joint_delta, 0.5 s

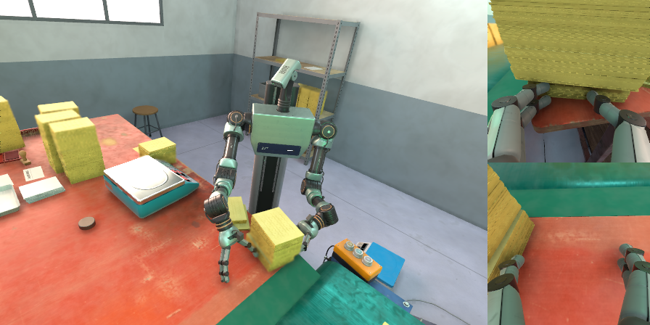R joints 50 4 60 32 -84 44, 743 -166 802, 42 46 -78, 74 -67 0, 126, tips 0 -77 143, 12 81 142, -12 82 142. L joints 15 -6 95 57 -64 29, 617 15 801, 55 -80 -24, -83 -56 0, 55, tips 0 36 145, 12 -37 147, -12 -35 147. Torso joints 535. Camera 1373 -211 1591, -87 2 -50, -2 100 9

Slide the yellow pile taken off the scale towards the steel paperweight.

R466562561514486565500t500487493i500501500m500500500 L636480297557437394498t500500500i500504500m500500500
